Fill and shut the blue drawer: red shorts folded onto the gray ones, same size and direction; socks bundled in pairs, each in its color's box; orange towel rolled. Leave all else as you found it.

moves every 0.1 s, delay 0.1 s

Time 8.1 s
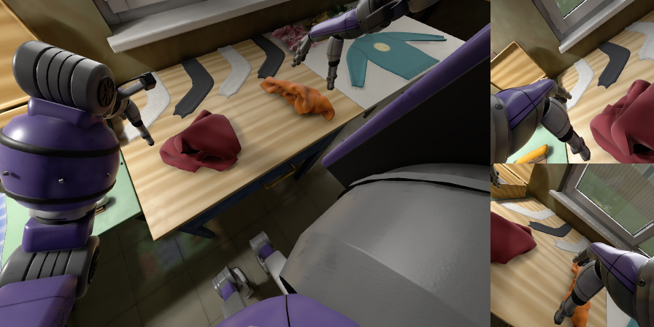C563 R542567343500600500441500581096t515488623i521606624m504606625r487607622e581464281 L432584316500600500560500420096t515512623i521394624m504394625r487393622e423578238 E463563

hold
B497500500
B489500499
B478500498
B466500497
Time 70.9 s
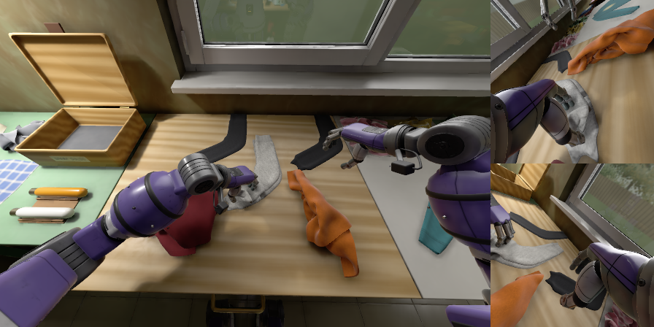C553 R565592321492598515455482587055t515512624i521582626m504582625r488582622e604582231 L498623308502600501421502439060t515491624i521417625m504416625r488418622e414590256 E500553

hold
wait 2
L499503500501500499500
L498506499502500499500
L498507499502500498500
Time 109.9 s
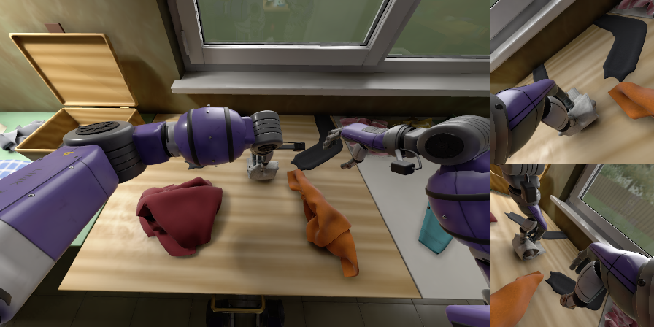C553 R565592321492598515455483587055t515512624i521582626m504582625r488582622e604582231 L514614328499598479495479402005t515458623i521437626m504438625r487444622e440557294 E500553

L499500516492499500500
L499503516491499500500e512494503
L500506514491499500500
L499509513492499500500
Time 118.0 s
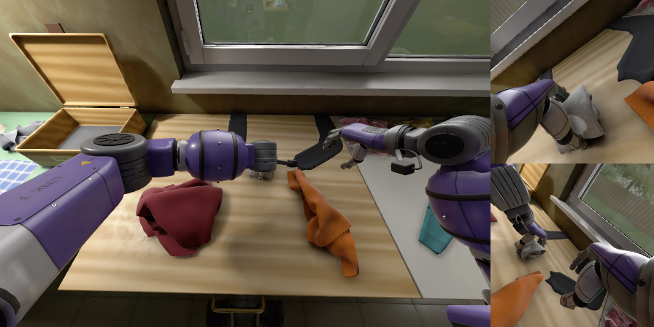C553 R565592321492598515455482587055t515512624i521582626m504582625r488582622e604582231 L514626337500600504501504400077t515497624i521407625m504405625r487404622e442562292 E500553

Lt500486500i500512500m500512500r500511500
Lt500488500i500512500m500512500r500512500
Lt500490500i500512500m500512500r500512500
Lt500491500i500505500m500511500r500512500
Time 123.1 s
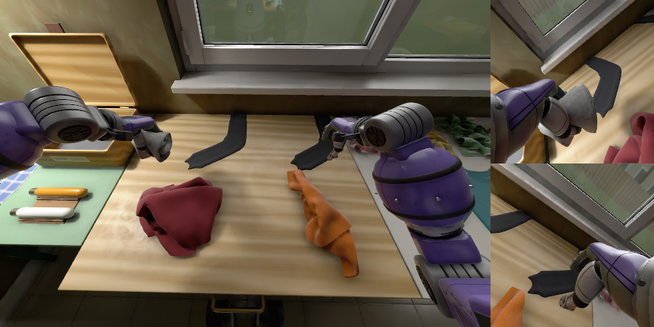C553 R564596333501599511512489599060t515509624i521584626m504584625r488585622e591589246 L431592328501600503484503401021t515473624i521436625m504437626r488443622e376535246 E500553

R498505507499510500500 L464506484500502500500
R499505507499510500500 L466507483500502500500
R499505506499510500500 L470507483500502500500
R499505507499510500500 L474507482500502500500
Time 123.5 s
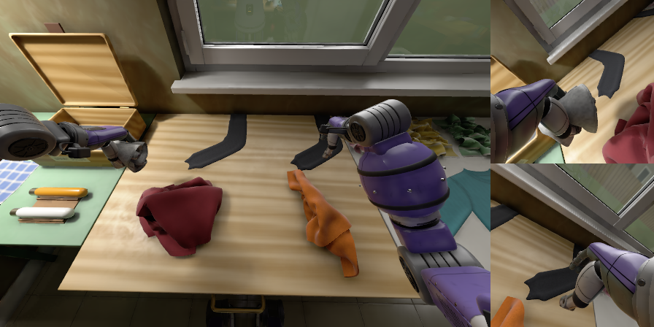C553 R564598336502600508527492596060t515509624i521584626m504584625r488585622e586590251 L414595321501600504481504402021t515473624i521436625m504437626r488443622e373532232 E500553

R499506508499510500500 L477508481500502500500
R499507508499511500500 L481510479
R499507508499512500500 L485511476499500500500e500496477
R499508508499513500500 L487513471499499500500e501496474
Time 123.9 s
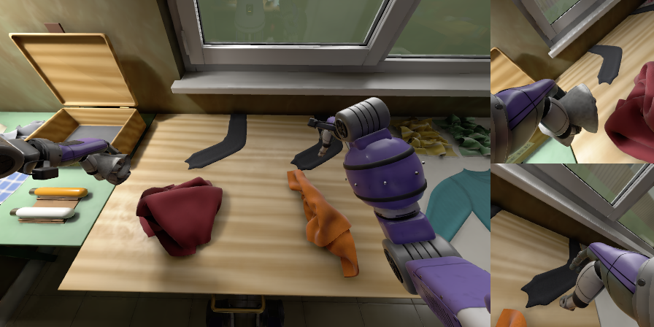C553 R564600339502600506542493591060t515509624i521584626m504584625r488585622e581591255 L404598313501600504479504402021t515473624i521436625m504437626r488443622e372529221 E500553

R499508508499513501500 L487514468500498500500
R498509509499513501500 L488516464500498500500
R499512508498513500500 L491519462
R499512508499513500500 L494518461500498500500
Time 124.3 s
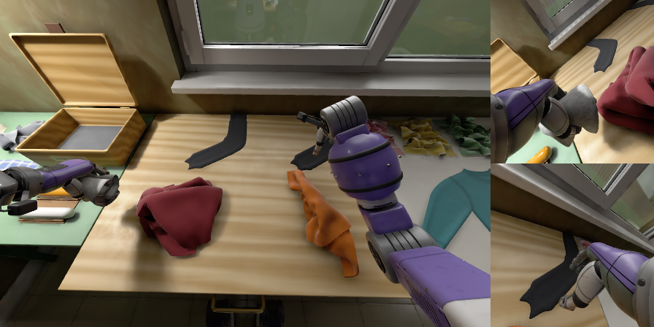C553 R563604343502600504559496581060t515509624i521584626m504584625r488585622e575592259 L398605299501600503481503402021t515473624i521436625m504437626r488443622e373526209 E500553

R499513507499512500500 L495517461e508495472
R499513507499511500500 L498515461499497500500
R499514506500510500500 L501514461499495500500
R499517506500508500500 L502512460500493500500
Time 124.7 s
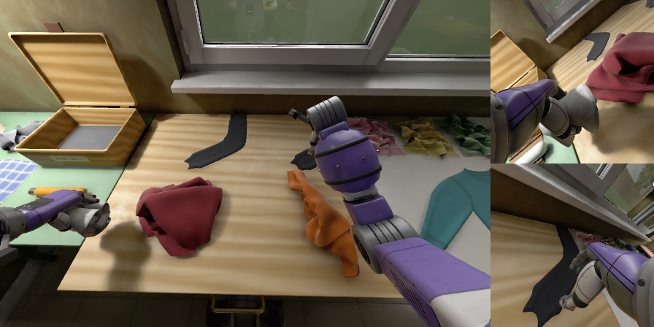C553 R563609346502600501573498569060t515509624i521584626m504584625r488585622e569592263 L396611282500600503484503401021t515473624i521436625m504437626r488443622e376523197 E500553

R499519505500506500500 L503512461500493499500
R499520504501505500500 L503515467500493499500
R500521502501504500500 L502519476499494500500
R500519501500502500500 L502520487499496500500
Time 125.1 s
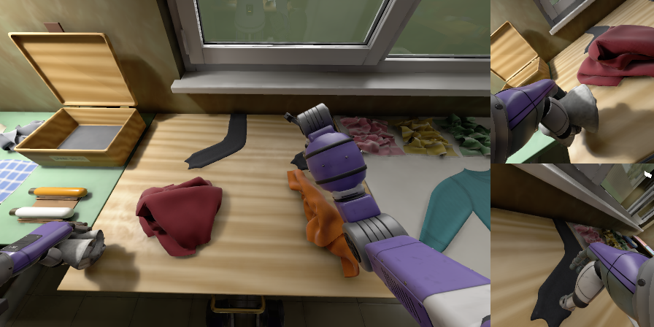C553 R562617348502600501579497561060t515509624i521584626m504584625r488585622e564593264 L397617266500600504494504400021t515473624i521436625m504437626r488443622e383526181 E500553

R500514500 L501519494500498500500
R499508500 L500512498500499500500
hold
R500500500 Lt500498500
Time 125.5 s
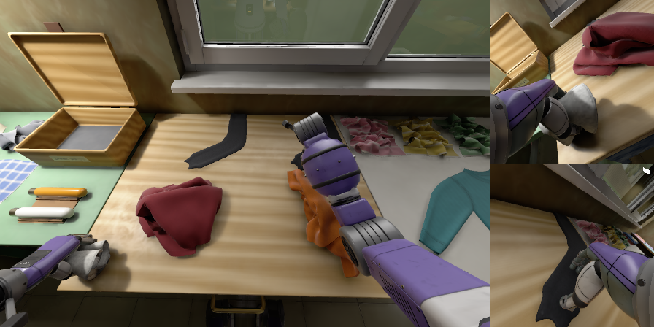C553 R562623348502600501581498559060t515509624i521584626m504584625r488585622e563594262 L398625262500600503499503400021t515473624i521436625m504437626r488443622e386533177 E500553

hold
Lm500501500
hold
Lt500502501i500497501m500497501r500496501
Lt499514501i500484502m500484501r499481502
Lt500526500i500472500m500471500r500469501
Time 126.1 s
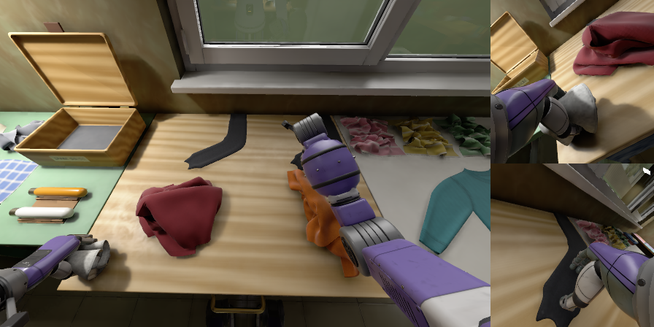C553 R562623348502600501580497559060t515509624i521584626m504584625r488585622e563594262 L397625262500600503499503400025t515475625i521433626m504435626r488440623e385533178 E500553

Lt500526499i500473499r500468499
Lm500484499
Lm500491499r500490498
hold
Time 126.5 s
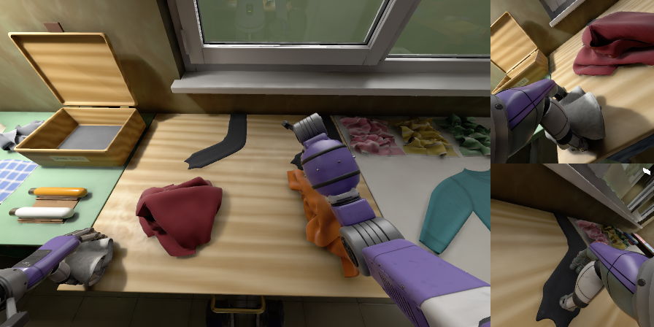C553 R562623348502600501580497559060t515509624i521584626m504584625r488585622e563594262 L397625262500600503499503400082t515502625i521404626m504407626r487405623e385533178 E500553

hold
hold
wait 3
L498492501498500500500
L496484501496501500500e495481507
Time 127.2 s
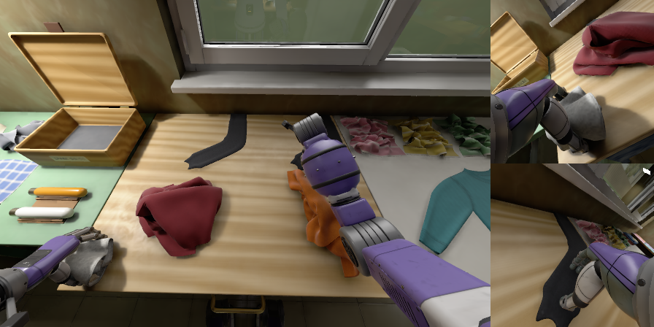C553 R562623348502600501580497559060t515509624i521584626m504584625r488585622e563594262 L397625262500600503499503400085t515503624i521403626m504403626r487402622e385533178 E500553

L494479502494502500500e493473512
L491476503493502501500e491463520
L489476505491504501500e490458528
L489478507491505500500
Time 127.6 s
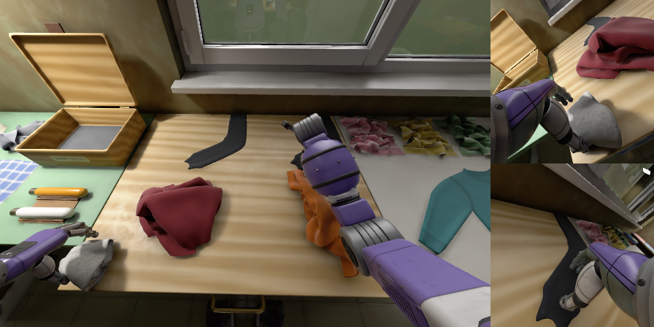C553 R562624348502600501580497559060t515509624i521584626m504584625r488585622e563594262 L394616263499600495497495400085t515503624i521403626m504403626r487402622e382521183 E500553

L490482508492504500500
L491488506494502500500
L495493503497501500500
hold
